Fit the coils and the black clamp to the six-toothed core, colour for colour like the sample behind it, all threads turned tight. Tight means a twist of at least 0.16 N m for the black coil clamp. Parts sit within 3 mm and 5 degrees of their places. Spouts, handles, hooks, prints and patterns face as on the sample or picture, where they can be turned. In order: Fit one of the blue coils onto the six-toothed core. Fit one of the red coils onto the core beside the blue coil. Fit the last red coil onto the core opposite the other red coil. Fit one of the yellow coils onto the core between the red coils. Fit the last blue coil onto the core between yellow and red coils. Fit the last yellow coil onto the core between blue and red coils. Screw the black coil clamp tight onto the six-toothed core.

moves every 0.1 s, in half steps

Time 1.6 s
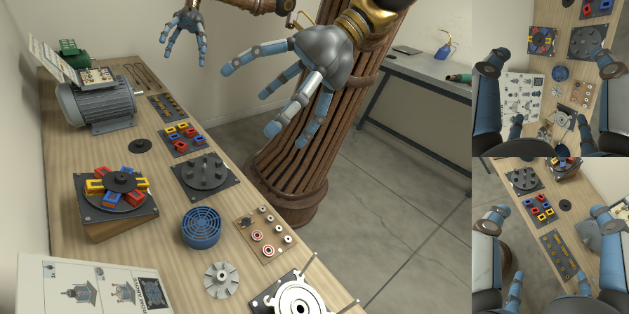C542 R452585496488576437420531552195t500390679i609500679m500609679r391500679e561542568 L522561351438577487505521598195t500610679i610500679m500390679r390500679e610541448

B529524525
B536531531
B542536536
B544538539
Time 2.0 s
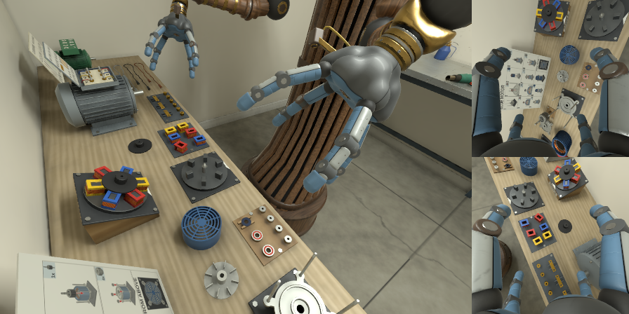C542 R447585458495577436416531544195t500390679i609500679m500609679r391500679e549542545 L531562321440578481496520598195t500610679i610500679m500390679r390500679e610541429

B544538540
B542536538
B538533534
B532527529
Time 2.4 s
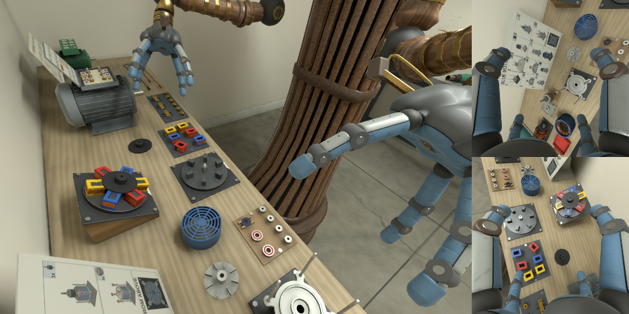C542 R447585418502577436411531534195t500390679i609500679m500609679r391500679e539542515 L546562291442578475485520597195t500610679i610500679m500390679r390500679e612541408

B525521523
B516513514
B506505506
hold
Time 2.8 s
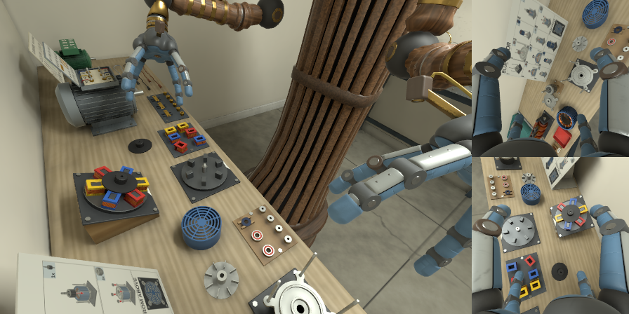C542 R448585405504577437410531531195t500390679i609500679m500609679r391500679e536542502 L552562282443578473481520596195t500610679i610500679m500390679r390500679e614541399

hold
hold
hold
hold
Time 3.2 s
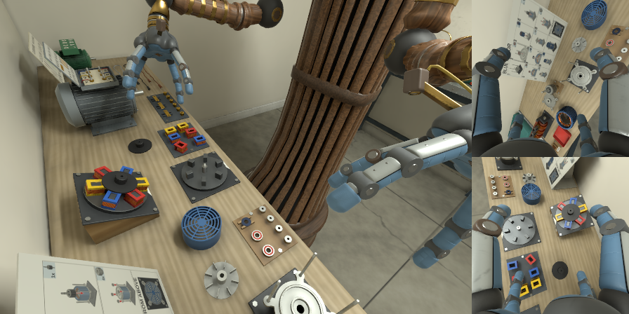C542 R448585407504577436410531531195t500390679i609500679m500609679r391500679e536542502 L552561284443577472481521596195t500610679i610500679m500390679r390500679e614541399

hold
hold
hold
hold
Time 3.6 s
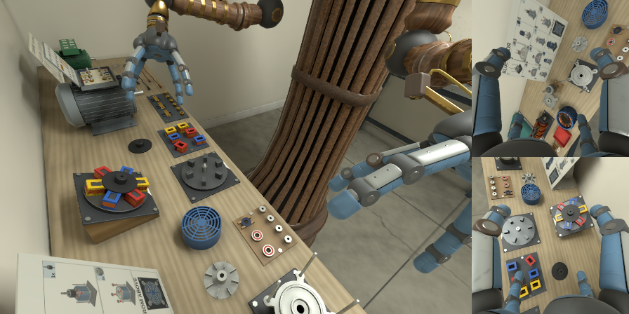C542 R448585406504577436410531531195t500390679i609500679m500609679r391500679e536542502 L552562283443577473481520596195t500610679i610500679m500390679r390500679e614541399

hold
Ri506500498r494500498
Ri516500493r484500493
Ri524500488r476500488
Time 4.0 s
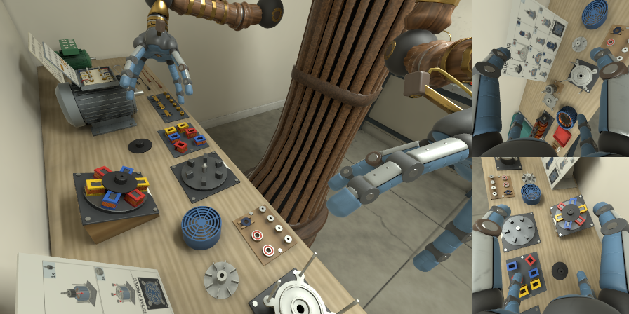C542 R448585406504577436410531531195t500390679i619500675m500609679r381500675e536542502 L552562283443577473481520596195t500610679i610500679m500390679r390500679e614541399

Ri529500482r471500482
hold
Ri514500489r486500489
hold
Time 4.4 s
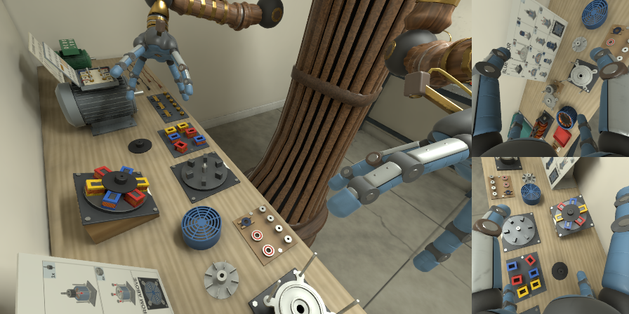C542 R448585406504577436410531531195t500390679i644500659m500609679r356500659e536542502 L552562283443577473481520596195t500610679i610500679m500390679r390500679e614541399

hold
R501498503502498501500t500503500m500498500
R501498504503496503500t500508500m500492500
R501498509506492508500t500512500m500488500
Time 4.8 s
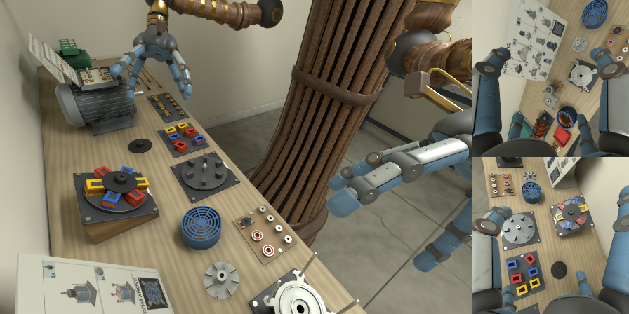C542 R448585407504578438409528529189t500396679i646500658m500604679r354500658e535542502 L552562283443578473481520596195t500610679i610500679m500390679r390500679e614541399

R501498515509486511500t500511500m500489500
R504498520514480515500t500508500m500489500
R503498522519476519500t500506500m500489500
R503496524521472520500t500505500m500489500
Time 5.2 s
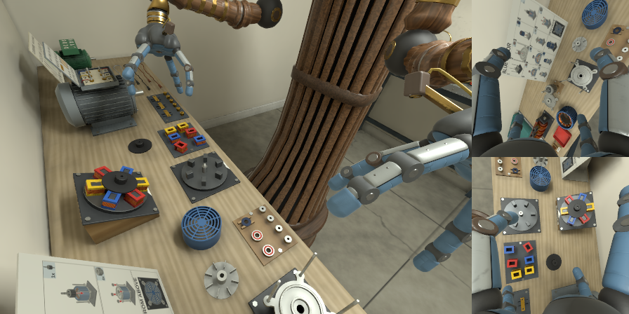C542 R449585411503585448402514516163t500407679i646500657m500590679r354500657e535542501 L552562283443577473481520596195t500610679i610500679m500390679r390500679e614541399

R503496524520472517500t500506500m500489500
R503498524520472515500t500507500m500489500
R503496524520470515500t500507500m500489500
R503496524520470515500t500508500m500489500
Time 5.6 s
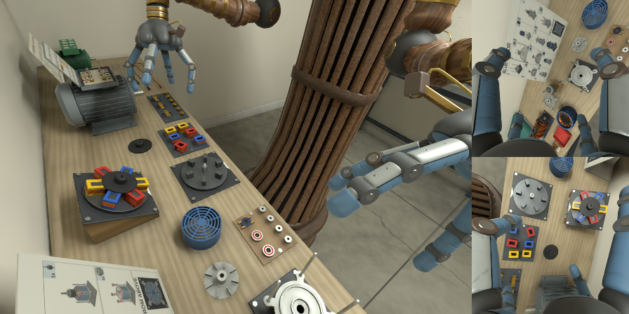C542 R449584417502593462400500494142t500415679i646500657m500577679r354500657e533542500 L552562283443577473481520596195t500610679i610500679m500390679r390500679e614541399

R505498525521470513500t500508500m500489500
R505498525522470511500t500508500m500489500
R503500524522470509500t500508500m500488500
R503506524521468507500t500508500m500488500
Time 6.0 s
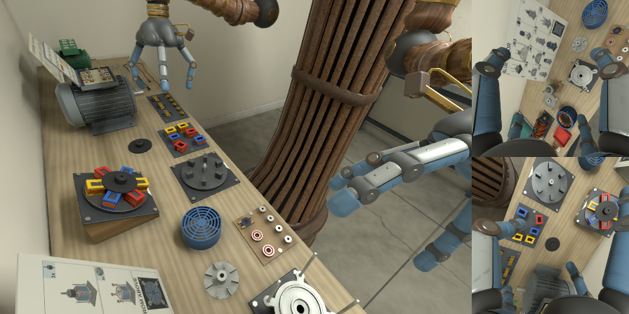C542 R450585422502598478405495470119t500425679i646500657m500564679r354500657e531541498 L552562283443577473481520596195t500610679i610500679m500390679r390500679e614541399

R503518524521468507500t500508500m500488500
R503540524521468507500t500511500m500487500
R503564522521470507500t500512500m500487500
R504584520518474504500t500512500m500487500
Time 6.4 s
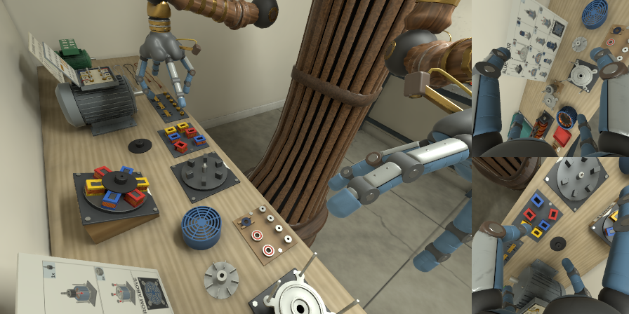C542 R450596427501600494415497448091t500438679i646500657m500549679r354500657e530541497 L552562283443577473481520596195t500610679i610500679m500390679r390500679e614541399

R505596518514478502500t500513500m500487500
R502602513510486501500t500513500m500487500
R501602509506494502500t500513500m500494500
R501600504501498503500t500513499m500493499
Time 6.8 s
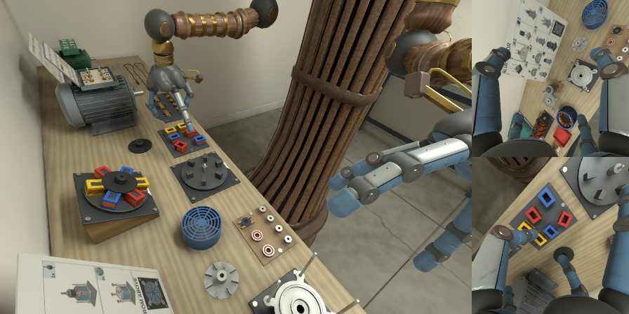C542 R450619430501600501420501440063t500454679i646500657m500537679r354500657e530541496 L552562283443578473481520596195t500610679i610500679m500390679r390500679e614541399

R501596503t500513499
R501580503t500503499i500500501m500493498r500500501
R501560503t500510496i495500504m500481492r505500504
R500534500t500503500i499500500m500500501r501500500
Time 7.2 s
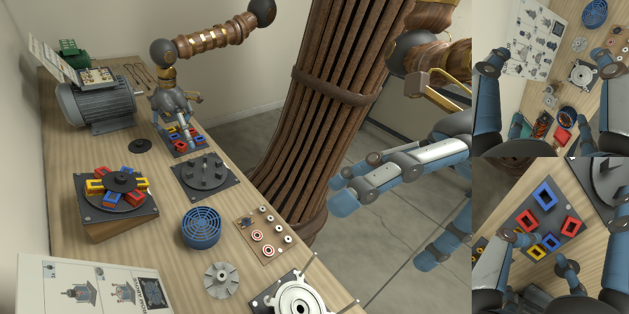C542 R450635430500600501420501440040t500465677i643500660m500525675r357500660e528541495 L552562283443578473481520596195t500610679i610500679m500390679r390500679e614541399

R500516500t500502501m500504502
Rt500500503
Rt500501501
hold
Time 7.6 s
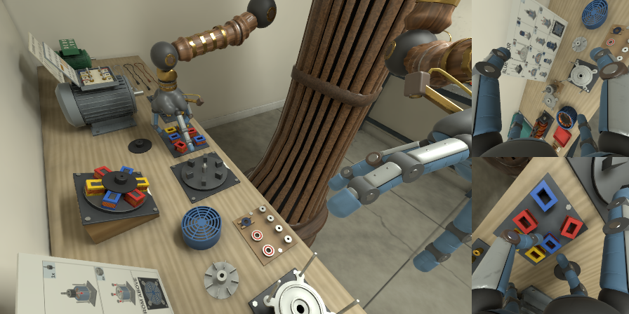C542 R450637430500600500420500440046t500467679i640500663m500532679r360500663e528541495 L552562283443577473481520596195t500610679i610500679m500390679r390500679e614541399

hold
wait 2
R499504502
R499508502
R499514502498500499500
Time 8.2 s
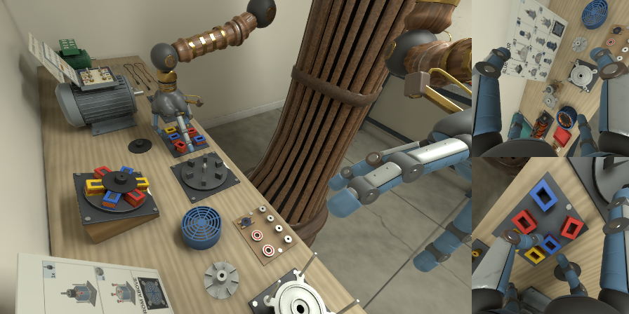C542 R450638430500600500420500440046t500467679i640500663m500533679r360500663e527541495 L552562283443577473481520596195t500610679i610500679m500390679r390500679e614541399

R499518502
R499518502
R501516503
hold
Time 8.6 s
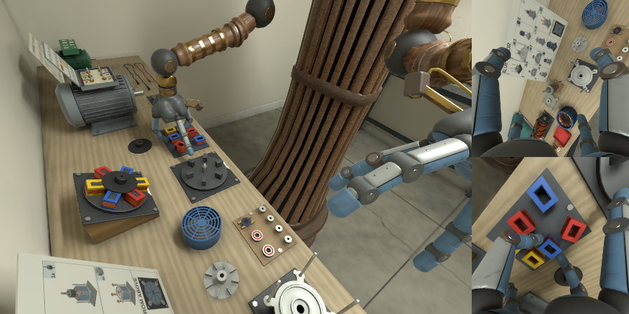C542 R450642430500600500420500440046t500467679i640500663m500533679r360500663e526541494 L552562283443578473481520596195t500610679i610500679m500390679r390500679e614541399

hold
hold
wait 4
R501500503t500505500m500495500
hold
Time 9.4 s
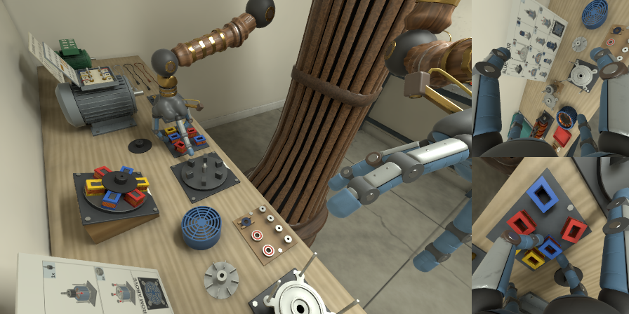C542 R450642430500600500420500440042t500469679i640500663m500531679r360500663e526541494 L552562283443577473481520596195t500610679i610500679m500390679r390500679e614541399

R501502503t500505500m500495500
Rt500505500m500495500
Rt500502499m500497498
R499496502t500505497i503500497m500491495r497500497
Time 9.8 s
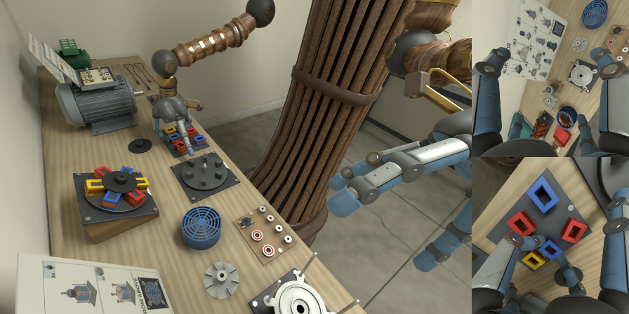C542 R450642430500600500420500440037t500472679i640500663m500528679r360500663e526541494 L552562283443577473481520596195t500610679i610500679m500390679r390500679e614541399

R499492502t500509495i499500501m500485492r501500501
R502482501t500511494i496500504m500484492r505500504
R509460492500494500500i494500504m500485493r506500504
R516440476500486500500i494500505r506500505
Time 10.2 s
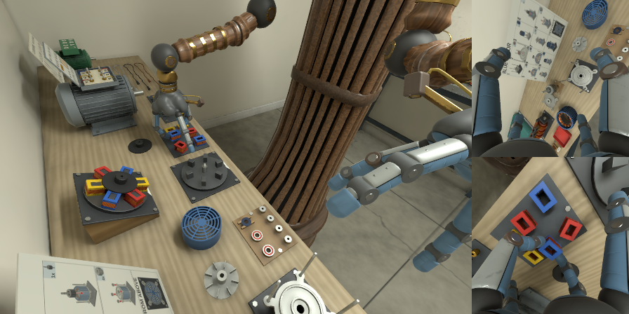C542 R451636428500600500422500437035t500473678i634500667m500527678r366500668e528541495 L552562283443578473481520596195t500610679i610500679m500390679r390500679e614541399

R535434446500472500500i492500505r506500504 L501498503
R552440418500460500500i492500505r508500505
R562460402500452500500i493500505
R565482397500450500500i493500504r506500503
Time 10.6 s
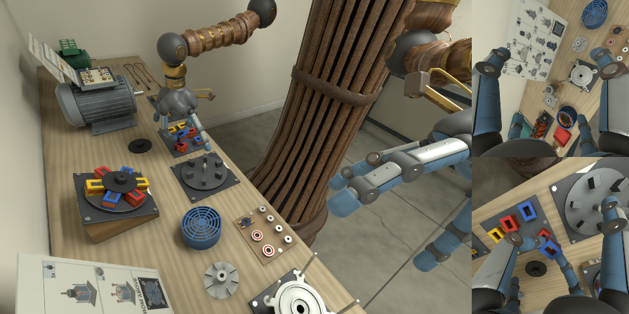C542 R463626410500600500445500416035t500473678i627500672m500527678r374500672e527541492 L552562283443577473481520596195t500610679i610500679m500390679r390500679e614541399

R567494398500448500500i496500502r505500503
R565496397498448499500i501500499r505500502
R565498397499448497500i499500500r505500502
R565500399499450497500i497500501
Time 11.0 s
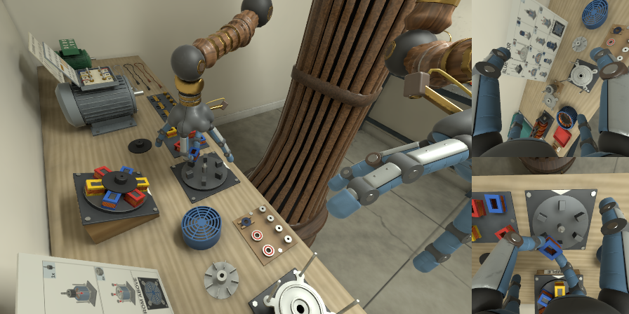C542 R477625386500600501483501402035t500473678i623500674m500527678r380500675e522538481 L552562283443578473481520596195t500610679i610500679m500390679r390500679e614541399

R556512413498456499500i496500502r504500502
R546524431498464499500i496500502r504500502
R526526460498480499500i496500502
R509518486496492499500
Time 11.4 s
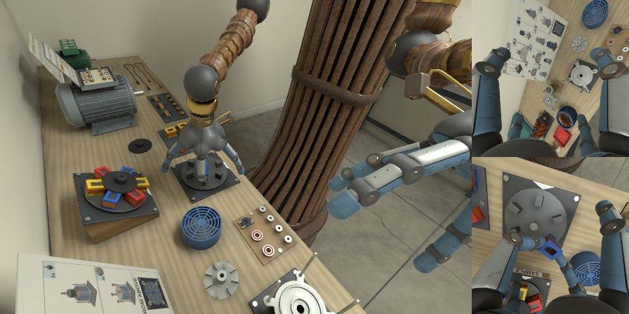C542 R485631373500600501505501400035t500473678i618500676m500527678r384500677e517534469 L552562283443578473481520596195t500610679i610500679m500390679r390500679e614541399

R502508501
hold
hold
hold
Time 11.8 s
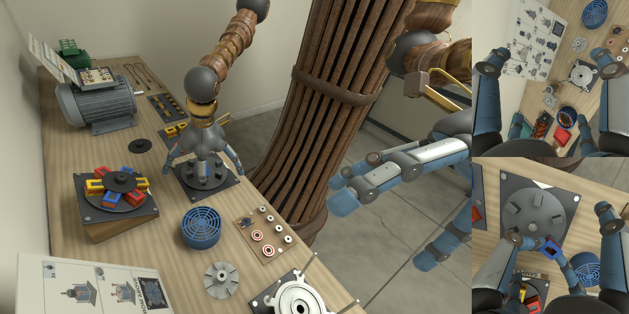C542 R485631373500600499505499400035t500473678i617500677m500527678r384500677e517534469 L552562283443577473481520596195t500610679i610500679m500390679r390500679e614541399

R499500502
R501504503
R501506504
R501508504
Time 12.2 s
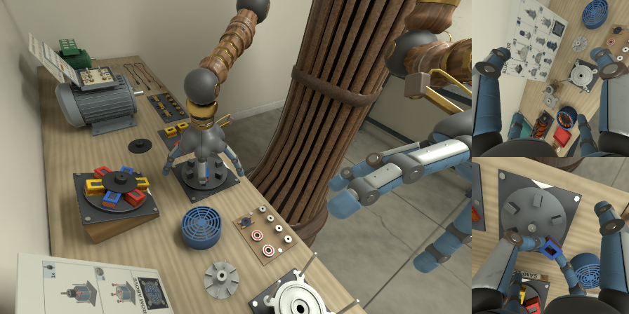C542 R485633373500600500505500400035t500473678i617500677m500527678r384500677e517534469 L552562283443577473481520596195t500610679i610500679m500390679r390500679e614541399

R501510504500498500500
R501510503
R499508502500500500500
R499508502
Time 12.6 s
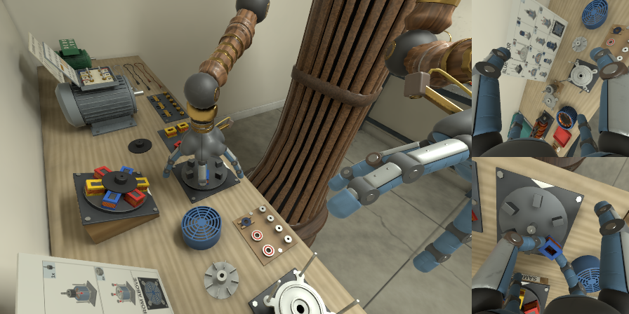C542 R485635373500600500506500400035t500473678i617500677m500527678r385500677e517533468 L552562283443577473481520596195t500610679i610500679m500390679r390500679e614541399

R499508502
R501510504
R501510504
R499508502
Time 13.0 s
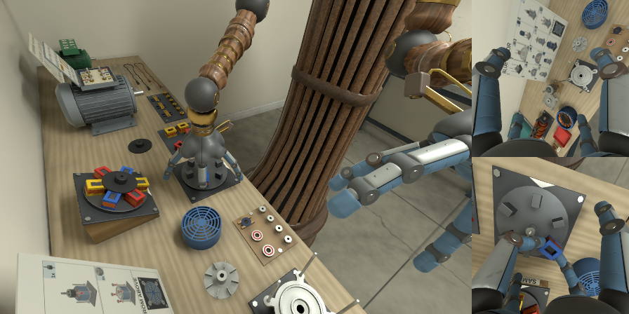C542 R485638373500600500506500400035t500473678i617500677m500527678r385500677e516533467 L552562283443577473481520596195t500610679i610500679m500390679r390500679e614541399

R499508502
R499508502
R499508502
R501506503
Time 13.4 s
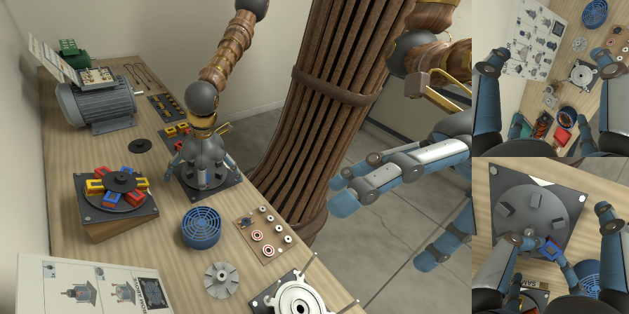C542 R485640373500600500506500400034t500473678i617500677m500527678r385500677e516532466 L552562283443577473481520596195t500610679i610500679m500390679r390500679e614541399

R501504504
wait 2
Rt500508497i499500500m500488495
R501502504t500503499m500495498
R501500504t500499500i501500500m500501500
R501496504i501500500
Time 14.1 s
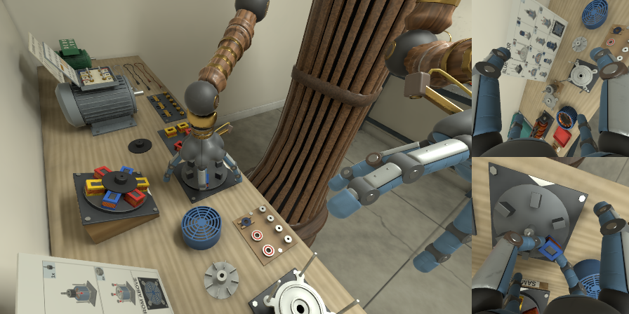C542 R485639373500600500506500400036t500472678i616500677m500528678r385500677e516532466 L552562283443577473481520596195t500610679i610500679m500390679r390500679e614541399

R501490504t500498500m500502500
R501482504t500498500m500502500
R501466503t500498499
R499456504t500499500i502500499m500502500r498500499
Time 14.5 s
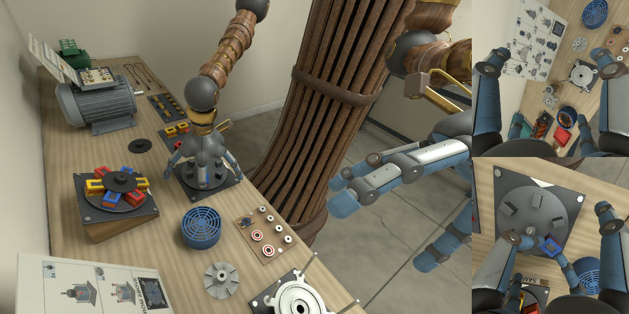C542 R485635373500600500506500400041t500470678i617500677m500530678r385500677e517533468 L552562283443578473481520596195t500610679i610500679m500390679r390500679e614541399

R492466516500492500500t500498500i515500492m500502500r484500491
R483482532500480500500t500498501i517500490m500502500r477500487
R465492560500464500500i515500490r477500485
R449498584500448500500i510500493r484500489
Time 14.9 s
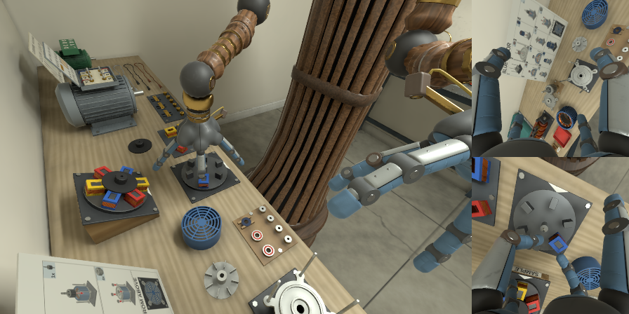C542 R481630380500600499521499402045t500468678i632500669m500532678r363500665e518536475 L552562283443577473481520596195t500610679i610500679m500390679r390500679e614541399

R442500599500440500500i512500490m500501500
R441500603502438501500t500499500i510500492r492500493
R442500601501438503500r495500496
R442502599501438503500i503500497r495500496
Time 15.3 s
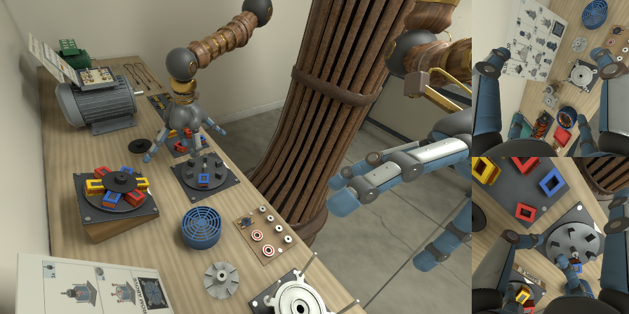C542 R468630401500600499564499423047t500467679i641500662m500533678r356500660e524539488 L552562283443577473481520596195t500610679i610500679m500390679r390500679e614541399

R448514588502446501500i505500496r498500498
R455526574502456501500
R472528548502470501500r498500498
R488520523i504500496
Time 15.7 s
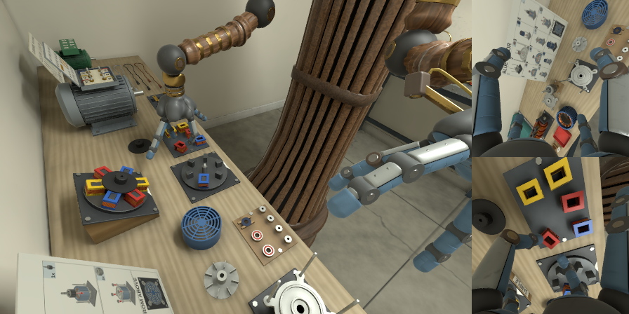C542 R459635417501600500586499449047t500467679i643500660m500533678r357500660e526540493 L552562283443577473481520596195t500610679i610500679m500390679r390500679e614541399

R498510508499498502500
Ri503500497
Ri504500496
hold
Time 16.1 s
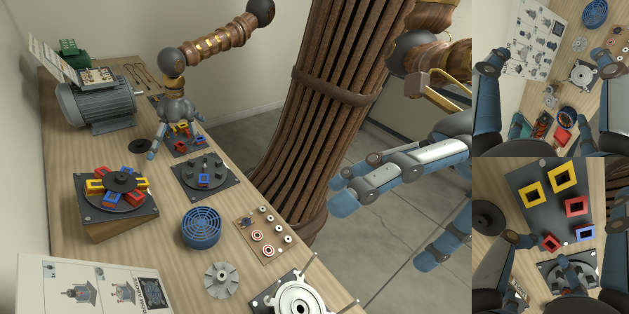C542 R459636417500600500586500450047t500467679i643500660m500533678r356500659e526541493 L552562283443577473481520596195t500610679i610500679m500390679r390500679e614541399

hold
R502504501
R502508501502498501500
R502514501
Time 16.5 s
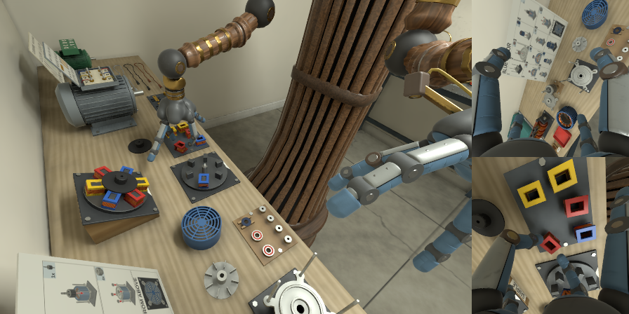C542 R459638417500600500587500450047t500467679i643500660m500533678r356500659e526540493 L552562283443577473481520596195t500610679i610500679m500390679r390500679e614541399

R502518501499500502500
R502518501
R501516503
R501510503
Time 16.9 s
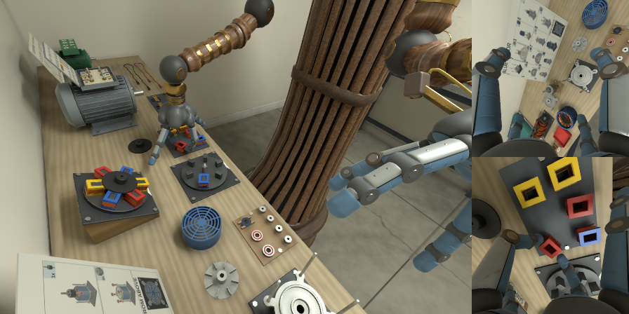C542 R459642417499600500587501450047t500467679i643500660m500533678r356500659e525540492 L552562283443577473481520596195t500610679i610500679m500390679r390500679e614541399

hold
hold
R499500502t500501500i503500497m500499500r498500498
R499502502t500504500m500496500
hold
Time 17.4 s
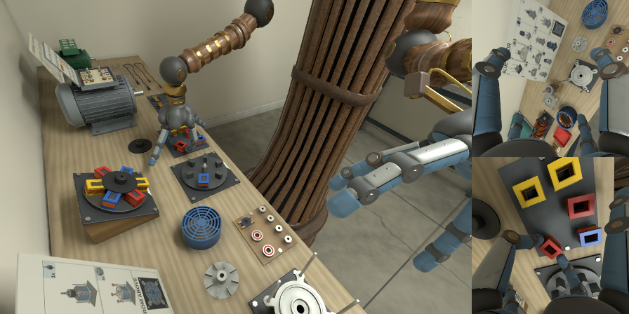C542 R459642417499600500587501450043t500469679i642500661m500531679r356500660e525540492 L552562283443577473481520596195t500610679i610500679m500390679r390500679e614541399

R501500503t500504500m500496500
Rt500504500m500496500
R502498501t500504500m500496500
R510490495t500501500m500499500
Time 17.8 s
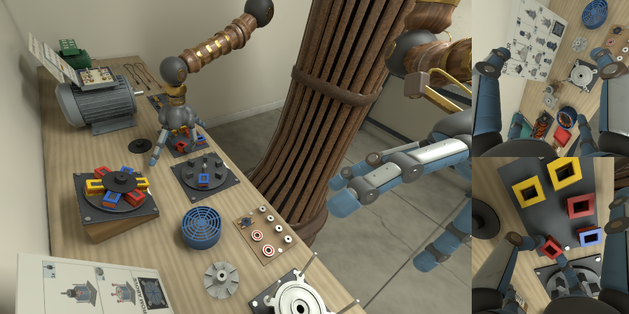C542 R459642417499600500587501450037t500472679i642500661m500529679r357500660e525540492 L552562283443577473481520596195t500610679i610500679m500390679r390500679e614541399

R523480482t500504498i503500498m500493497r499500499
R545458458500498500500t500508495i499500501m500487493r503500502
R569436436500496500500t500511494i494500505m500484491r507500506
R584432422500496500500t500510495i492500506m500485492r508500506
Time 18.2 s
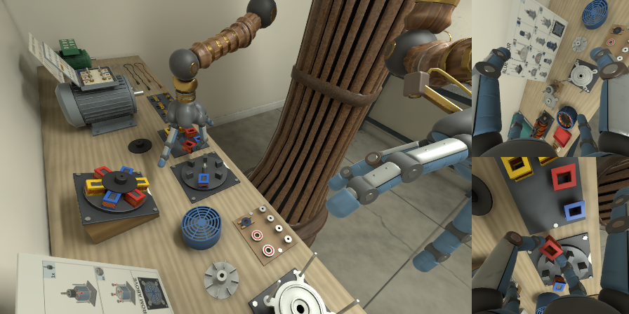C542 R471632406499600500588501452035t500473678i640500663m500527678r363500666e527541492 L552562283443577473481520596195t500610679i610500679m500390679r390500679e614541399

R590442418500496500500t500511495i491500507m500485493r506500505
R591464414i493500505r505500504
R588488417501496498500i492500505r506500504
R578510429i495500504r504500503
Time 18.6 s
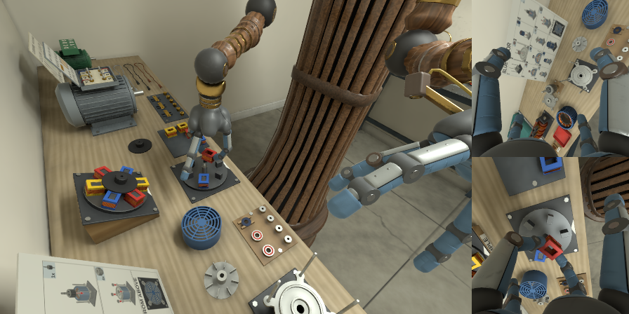C542 R490626387498600501589502454035t500473678i629500670m500527678r371500671e526539485 L552562283443577473481520596195t500610679i610500679m500390679r390500679e614541399

R563524443499498497500i495500503r502500501
R538526466i495500503
R514520488i497500502
R502510501i497500502
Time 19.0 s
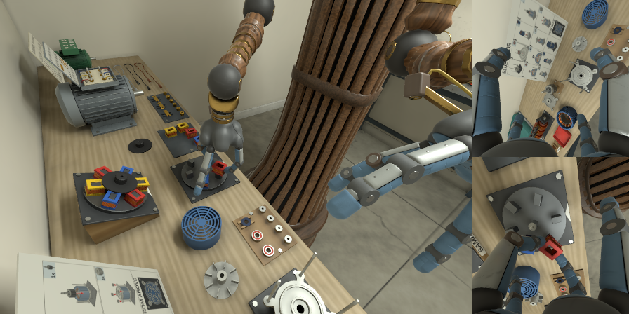C542 R497631380499600501589501454035t500473678i625500673m500527678r376500674e523538478 L552562283443578473481520596195t500610679i610500679m500390679r390500679e614541399

hold
R499498502i499500500
hold
hold
Ri497500501
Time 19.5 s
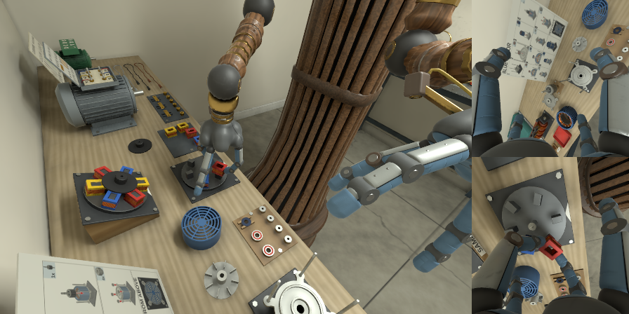C542 R497631380499600500589501454035t500473678i624500674m500527678r376500674e523537478 L552562283443577473481520596195t500610679i610500679m500390679r390500679e614541399

R499500504498498499500
R498504506i495500502
R498508506500498500500i495500502
R499510504
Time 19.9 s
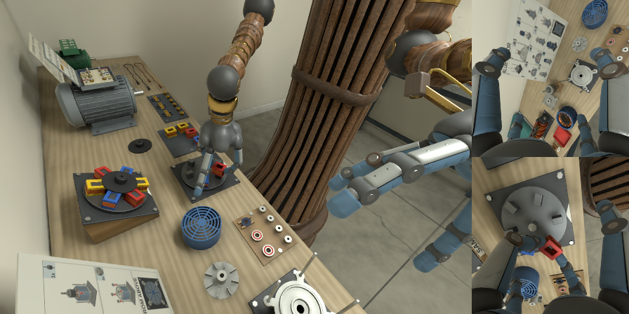C542 R497633380500600500590500456035t500473678i619500676m500527678r376500674e523538479 L552562283443577473481520596195t500610679i610500679m500390679r390500679e614541399

R499510502
R501510503
R501508503
R499508502
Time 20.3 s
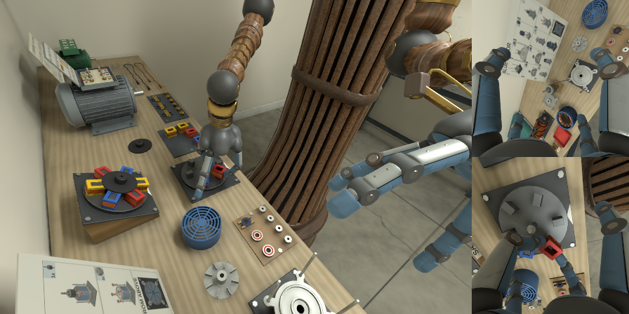C542 R497635380500600500590500456035t500473678i617500676m500527678r376500674e523537478 L552562283443577473481520596195t500610679i610500679m500390679r390500679e614541399

R499508502
R501510503
R501510503
R499510502
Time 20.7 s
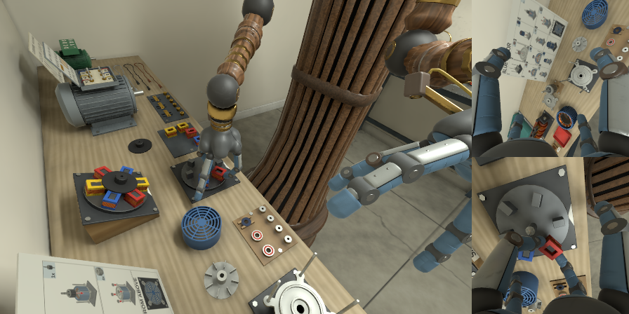C542 R497638380500600500590500456035t500473678i617500676m500527678r376500674e522537477 L552562283443577473481520596195t500610679i610500679m500390679r390500679e614541399

R499510502
R501508503
R501506503
hold
